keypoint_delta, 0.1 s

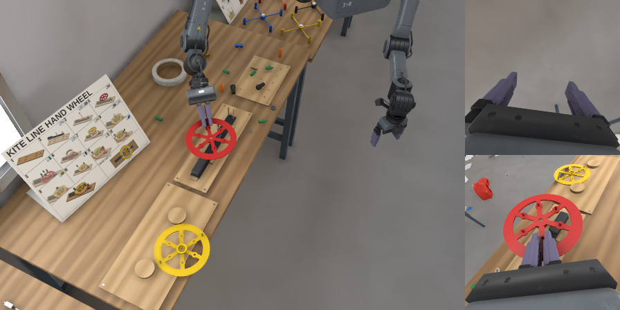R -94 1166 987, 20 60 -78, -97 0 -25, 11. L 595 1354 1062, 0 100 0, 94 0 34, 94. Base. Camera 2097, 0 81 59, 100 0 0

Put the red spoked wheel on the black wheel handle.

R498505538528496514552496511 L500500500500500499500500499 B500500500
